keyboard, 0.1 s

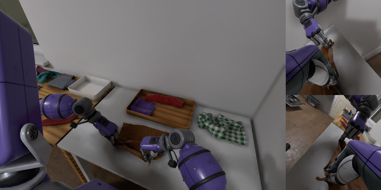R 0 622 354, -11 99 5, -90 -12 41, 0, tips 15 35 125, 24 46 124, 8 48 126, -10 44 55. L -167 616 429, 12 99 -5, -92 13 37, 0, tips 9 -43 124, 17 -50 125, 7 -45 63, -10 -43 56. Base. Camera 1468, -2 61 79, 100 3 0

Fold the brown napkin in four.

R> d1 r2
